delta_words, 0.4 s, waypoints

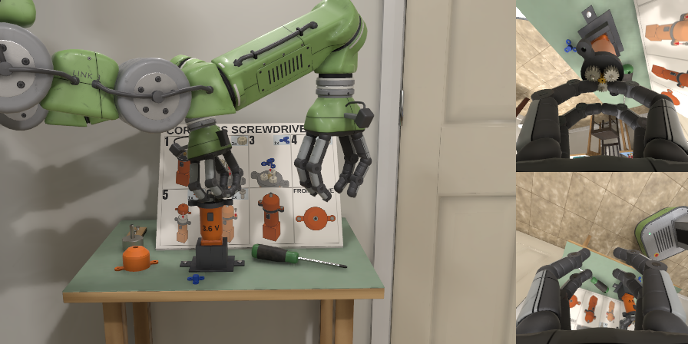R 120 208 821, 0 100 0, -89 0 -45, 33, tips 18 -24 147, 18 24 147, -18 24 147, -18 -24 147. L -72 275 1001, 26 96 -14, 49 0 87, 11, tips 18 14 130, 18 -13 130, -18 -6 130, -18 6 130. Base. Camera 418, 0 21 98, 100 1 0

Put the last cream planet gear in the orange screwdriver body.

R right 0 open 1t500500500i500500501m500500501r500500500 L down 1 tipaway 0 close 11t500496498i500506497m500505497r500495497 B500500500
